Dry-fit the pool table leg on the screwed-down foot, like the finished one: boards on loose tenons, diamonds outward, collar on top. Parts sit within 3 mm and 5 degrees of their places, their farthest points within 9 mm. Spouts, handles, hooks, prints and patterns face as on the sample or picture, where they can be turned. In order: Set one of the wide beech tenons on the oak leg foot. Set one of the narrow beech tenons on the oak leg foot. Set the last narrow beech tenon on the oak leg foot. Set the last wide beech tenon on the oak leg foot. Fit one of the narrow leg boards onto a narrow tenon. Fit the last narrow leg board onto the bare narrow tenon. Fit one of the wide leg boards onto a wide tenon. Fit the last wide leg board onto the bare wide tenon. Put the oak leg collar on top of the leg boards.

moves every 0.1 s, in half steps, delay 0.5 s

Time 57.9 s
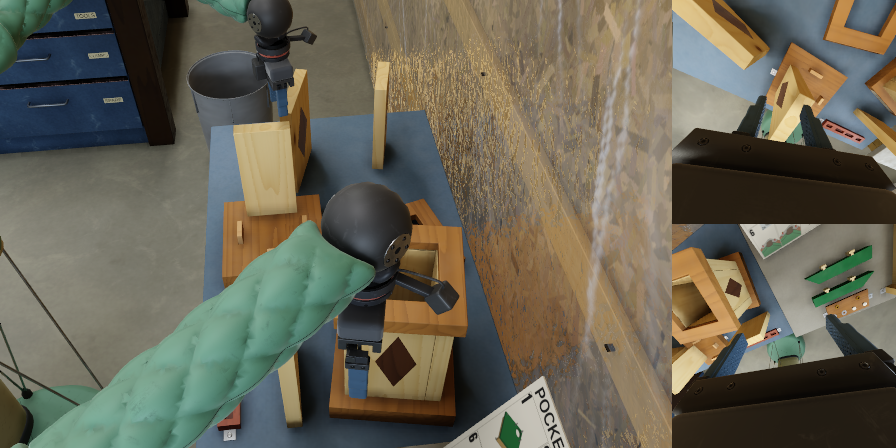C547 R505666356500600500488500401110e406629278 L469709539500600500541500409048e365645610

L568510565502464499500e559486472
L570510565502462499500e559488470
L569508563501464498500e564492467
L568510565501466498503e570492463
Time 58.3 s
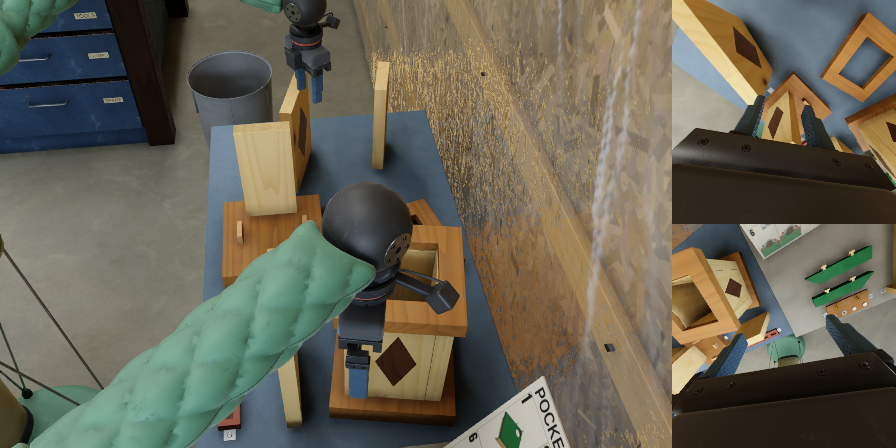C547 R505666356500600500488500401110e406629278 L485711554499600500564500423052e371643608

L570508565501466498500
L570506565502464499500
L563510561502466499500
L555514552501468498500
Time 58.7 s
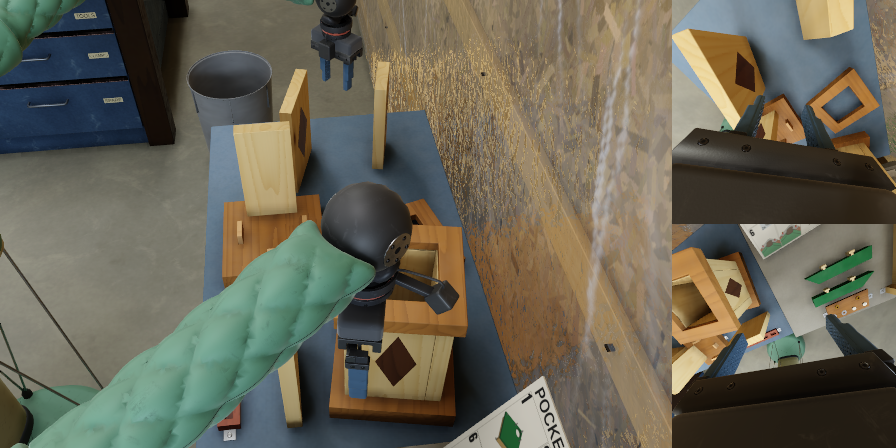C547 R505666356500600500488500401110e406629278 L501714568500600500583500444052e380641603

L541516538501474498500
L525516522502478499500e553508464
L509514511502484501500e540508470
L501508502500492500500e532508476
